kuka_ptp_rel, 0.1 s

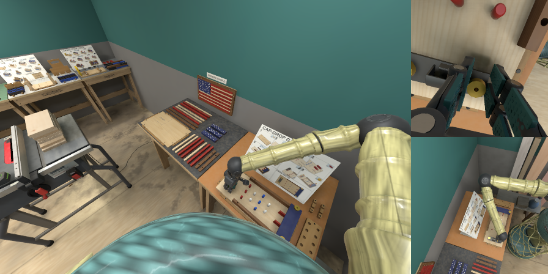R joints 93 33 51 126 -112 -58 -137, 502 -73 895, 0 1 -100, -82 57 0, 26. Torso joints 838. Base. Camera 130 12 1687, 69 11 -72, 16 -99 0

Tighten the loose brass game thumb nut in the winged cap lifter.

PTP_REL {A1 -0.10, A2 0.10, A3 0.10, A4 0.07, A5 -0.09, A6 -0.09, A7 0.95}
GRIP(0.0)
